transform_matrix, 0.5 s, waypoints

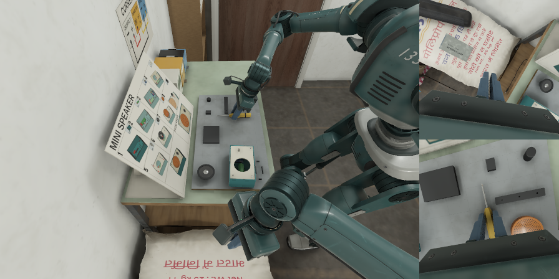R 460 -143 845, 34 1 -94, 4 -100 0, 18. L 487 369 972, 33 10 -94, 31 -95 0, 5. Base. Camera 517 496 1489, 5 -62 -78, -100 -4 -3
right matrix: 0.940 0.036 0.339 0.460 0.034 -0.999 0.012 -0.143 0.339 0.000 -0.941 0.845; gripper: 0.018
left matrix: 0.892 0.309 0.331 0.487 0.291 -0.951 0.103 0.369 0.346 0.005 -0.938 0.972; gripper: 0.005
base: 0.000 0.000 0.000

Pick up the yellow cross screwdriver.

right matrix: 0.952 -0.296 0.085 0.454 -0.306 -0.939 0.155 -0.088 0.034 -0.173 -0.984 0.911; gripper: 0.000
left matrix: 0.847 0.384 0.368 0.457 0.455 -0.881 -0.128 0.252 0.275 0.276 -0.921 1.004; gripper: 0.046
